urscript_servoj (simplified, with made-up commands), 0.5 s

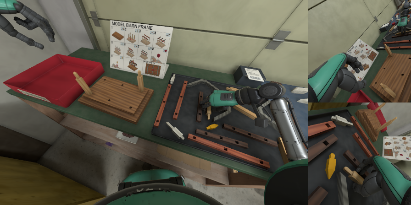R joints -4 37 21 124 71 -87 -62, 402 -309 27, 24 -9 -97, 36 93 0, 31, tips 15 25 124, 23 71 125, 6 70 125, -10 40 66, -21 39 59. L joints 74 67 -36 84 117 -80 -42, 533 319 302, 18 -30 -94, -48 81 -34, 27, tips 15 -26 125, 24 -68 125, 6 -68 126, -10 -40 66, -21 -39 60. Torso joints 238. Base. Camera 137 -7 443, 62 -6 -78, -8 -100 1
right: servoj([-0.0714, 0.6486, 0.3698, 2.1575, 1.2371, -1.5139, -1.0846])
right: rq_move(173)
right: set_thumb([0.015, 0.025, 0.124])
right: set_index([0.023, 0.071, 0.125])
right: set_middle([0.006, 0.070, 0.125])
right: set_ring([-0.010, 0.040, 0.066])
right: set_little([-0.021, 0.039, 0.059])
left: servoj([1.2988, 1.1746, -0.6304, 1.4686, 2.0496, -1.3890, -0.7415])
left: rq_move(184)
left: set_thumb([0.015, -0.026, 0.125])
left: set_index([0.024, -0.068, 0.125])
left: set_middle([0.006, -0.068, 0.126])
left: set_ring([-0.010, -0.040, 0.066])
left: set_little([-0.021, -0.039, 0.060])
set_torso([0.238])
set_base([0.000, 0.000, 0.0000])

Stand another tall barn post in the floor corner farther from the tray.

right: servoj([-0.0760, 0.6461, 0.3674, 2.1547, 1.2330, -1.5079, -1.0899])
right: rq_move(210)
right: set_thumb([0.016, 0.034, 0.125])
right: set_index([0.021, 0.066, 0.126])
right: set_middle([0.004, 0.064, 0.126])
right: set_little([-0.022, 0.039, 0.059])
left: set_thumb([0.016, -0.026, 0.125])
left: set_index([0.024, -0.068, 0.126])
left: set_middle([0.006, -0.068, 0.125])
set_base([0.000, 0.000, -0.0001])
